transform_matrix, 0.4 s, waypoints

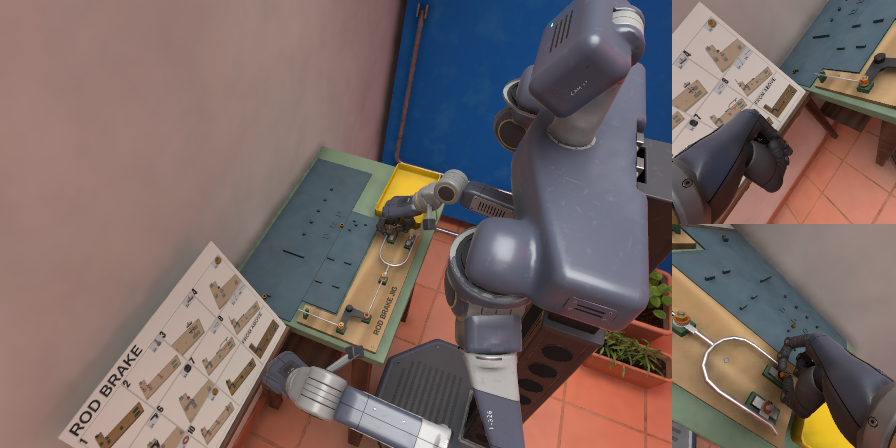R 311 -162 23, 4 0 -100, 99 10 4, 0, tips 9 37 106, 26 54 107, 6 44 69, -10 42 62, -21 41 56. L 361 338 66, -1 0 -100, -90 43 1, 0, tips 21 -44 80, 18 -47 124, 6 -44 74, -10 -40 66, -22 -39 60. Base. Camera 138 635 1005, 26 -59 -76, -92 -39 0
right matrix: -0.096 0.995 0.037 0.311 0.995 0.096 -0.003 -0.162 -0.007 0.036 -0.999 0.023; gripper: 0.000; thumb: 0.009 0.037 0.106; index: 0.026 0.054 0.107; middle: 0.006 0.044 0.069; ring: -0.010 0.042 0.062; little: -0.021 0.041 0.056
left matrix: -0.431 -0.902 -0.005 0.361 -0.902 0.431 0.001 0.338 0.001 0.005 -1.000 0.066; gripper: 0.000; thumb: 0.021 -0.044 0.080; index: 0.018 -0.047 0.124; middle: 0.006 -0.044 0.074; ring: -0.010 -0.040 0.066; little: -0.022 -0.039 0.060
base: 0.000 0.000 0.000

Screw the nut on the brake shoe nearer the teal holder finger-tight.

right matrix: -0.095 0.995 0.037 0.311 0.995 0.096 -0.003 -0.162 -0.007 0.037 -0.999 0.023; thumb: 0.015 0.041 0.105; index: 0.023 0.050 0.105
left matrix: -0.431 -0.902 -0.006 0.361 -0.902 0.431 0.001 0.338 0.001 0.006 -1.000 0.066; index: 0.018 -0.048 0.125
